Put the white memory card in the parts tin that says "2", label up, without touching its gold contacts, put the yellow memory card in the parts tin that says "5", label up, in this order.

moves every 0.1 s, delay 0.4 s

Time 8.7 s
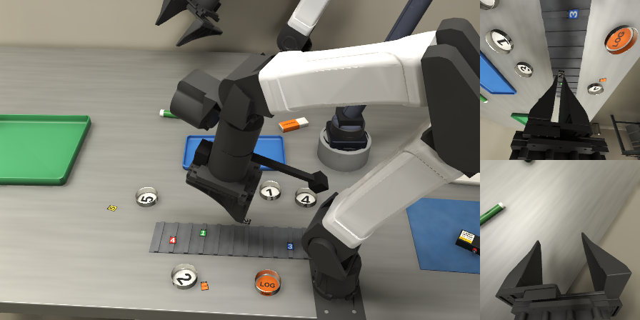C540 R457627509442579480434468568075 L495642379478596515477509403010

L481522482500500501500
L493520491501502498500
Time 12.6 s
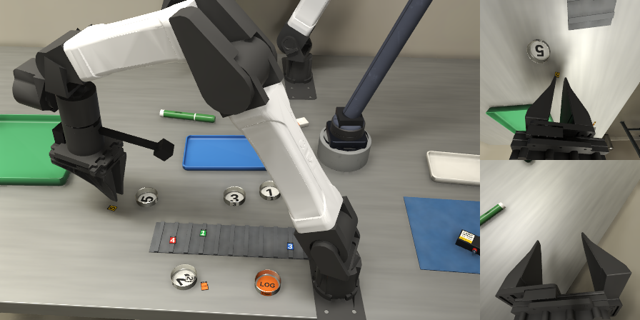C540 R457627509442579480434468568075 L447647398498600506465505406015

L494508503499499502506
L493508501499499500500
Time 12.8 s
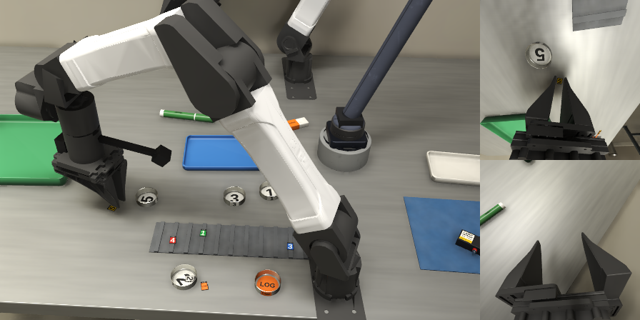C540 R457627509442579480434468568075 L447650398500600505466505406015

L491508499500499499500
L490510499
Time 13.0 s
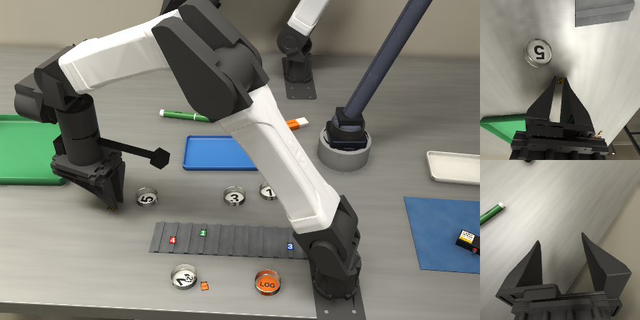C540 R457627509442579480434468568075 L446651399498600506466505406015

L491513499499499498500
L495524498498500496500
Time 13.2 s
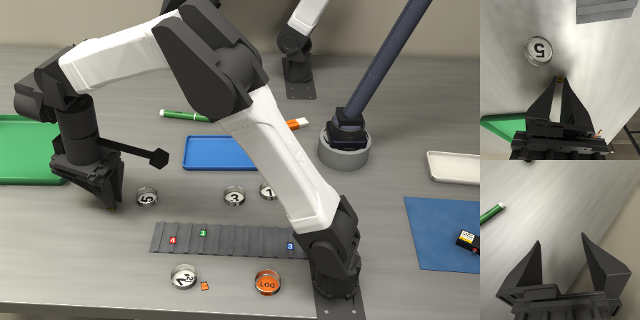C540 R457627509442579480434468568075 L445651399497600506466505406021

L498535495497500495500
L500535495497500495500
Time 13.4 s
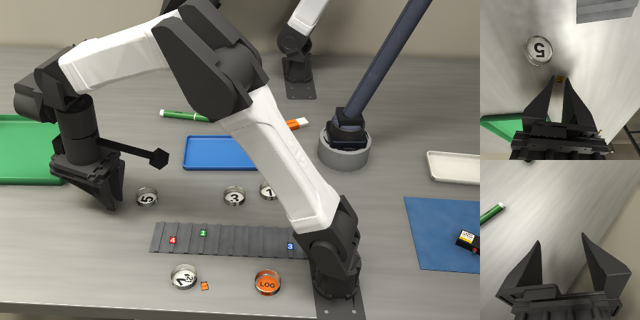C540 R457627509442579480434468568075 L445651399498600506467505406021

L500534495
hold
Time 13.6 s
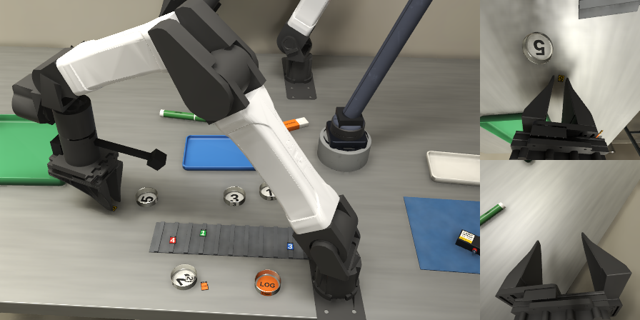C540 R457627509442579480434468568075 L444652399498600506467505406021

hold
L500533495497500496496
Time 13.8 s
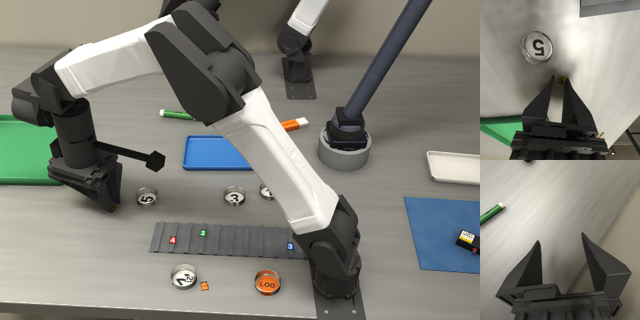C540 R457627509442579480434468568075 L444653399499600505467504406021

hold
L500533495497500496496
hold
L500533495497500496496
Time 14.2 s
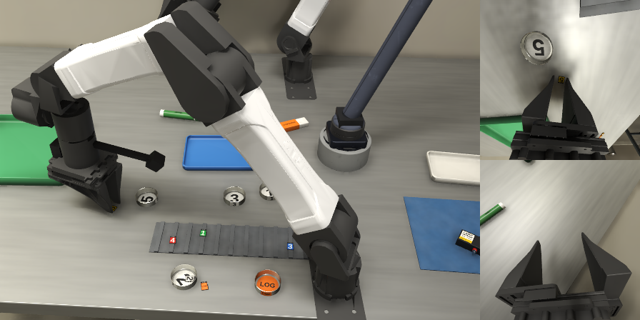C540 R457627509442579480434468568075 L444653399499600505467505406020

hold
L500533495497500496497
